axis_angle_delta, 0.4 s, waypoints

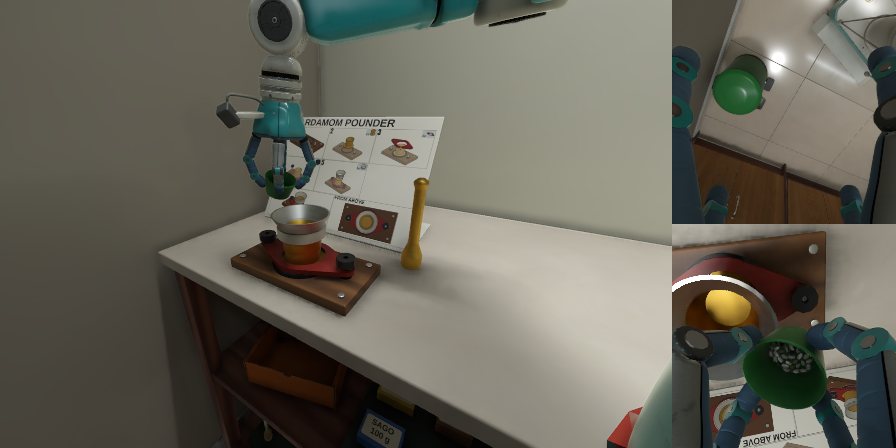R 537 -259 161, 15 2 -99, 83 -54 12, 45, tips 0 -28 123, 29 0 123, 0 30 123, -30 0 122. L 353 319 319, 0 0 -100, 0 -100 0, 126, tips 0 73 123, 73 0 123, 0 -73 123, -73 0 123. Base. Head -40 23. Camera 148 -59 260, 71 -59 -39, -64 -77 0

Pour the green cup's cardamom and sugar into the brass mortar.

right position: -0.7 -0.2 -0.5; rotation: 0.20 -0.97 -0.13 26.9; gripper: 3.0; thumb: 0.0 0.9 -0.3; index: -1.4 0.2 -0.5; middle: 0.0 -1.5 -0.5; ring: 1.4 0.2 -0.5
left position: 0.0 0.0 0.0; rotation: -0.06 -1.00 0.03 0.1
base: 0.0 0.0 0.0
